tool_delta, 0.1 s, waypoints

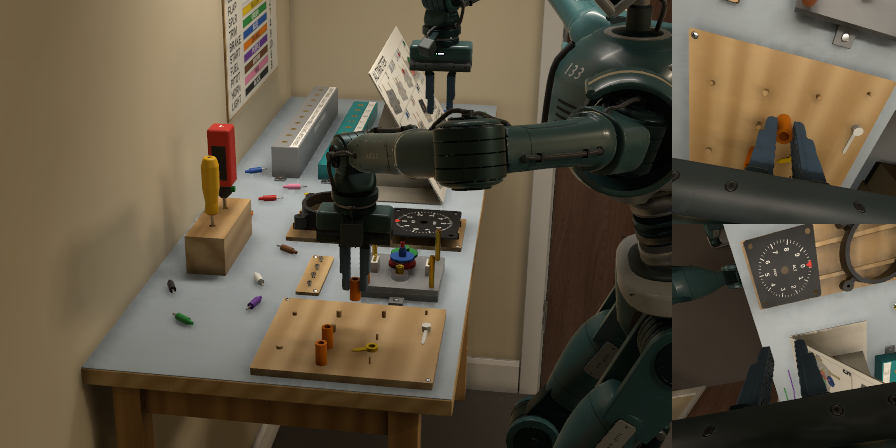R 190 593 2005, 1 100 1, -99 1 17, 24. L 26 738 1555, 0 100 0, 99 0 -16, 16. Base. Camera 809, 0 38 92, 100 1 0

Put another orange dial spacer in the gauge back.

R500500500500500499500 L565555479499500501492 B500500500
